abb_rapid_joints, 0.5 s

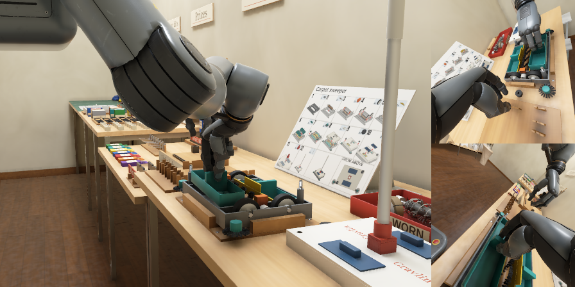R joints 23 36 -53 113 61 -59 -36, 407 23 915, 1 7 -100, -6 100 7, 6, tips 16 35 123, 25 59 124, 6 58 124, -13 42 57. L joints 18 91 -51 128 69 -26 1, 448 260 973, -1 0 -100, -68 73 1, 16, tips 16 -31 124, 25 -63 124, 6 -63 124, -13 -40 66. Torso joints 796. Base. Camera 84 -846 1130, 34 92 -16, 94 -35 0
T_ROB_R: MoveAbsJ [22.9,35.8,-53.4,113.0,61.4,-59.5,-35.7], vmax, fine, tool0;
T_ROB_R: g_MoveTo 6.5;
T_ROB_R: Set_thumb [16.4,35.4,123.3];
T_ROB_R: Set_index [24.6,58.7,124.4];
T_ROB_R: Set_middle [5.6,58.1,124.4];
T_ROB_R: Set_ring [-13.5,42.0,57.1];
T_ROB_L: MoveAbsJ [18.1,91.2,-51.3,128.4,69.0,-26.2,0.7], vmax, fine, tool0;
T_ROB_L: g_MoveTo 15.8;
T_ROB_L: Set_thumb [16.4,-30.5,123.6];
T_ROB_L: Set_index [25.0,-62.9,124.2];
T_ROB_L: Set_middle [5.6,-62.7,124.2];
T_ROB_L: Set_ring [-13.1,-39.8,66.3];
Set_torso [796.5];
Set_base [0.0,0.0,0.0];

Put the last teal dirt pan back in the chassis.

T_ROB_R: MoveAbsJ [22.7,35.7,-53.8,112.3,61.2,-59.1,-36.1], vmax, fine, tool0;
T_ROB_R: g_MoveTo 0.0;
T_ROB_R: Set_thumb [18.7,55.1,115.9];
T_ROB_R: Set_index [23.6,48.0,120.5];
T_ROB_R: Set_middle [5.6,48.5,120.1];
T_ROB_R: Set_ring [-13.2,41.2,57.5];
T_ROB_L: g_MoveTo 16.3;
T_ROB_L: Set_thumb [16.3,-30.1,123.6];
T_ROB_L: Set_index [25.3,-63.3,124.8];
T_ROB_L: Set_middle [5.6,-62.4,124.2];
T_ROB_L: Set_ring [-13.2,-40.2,66.0];
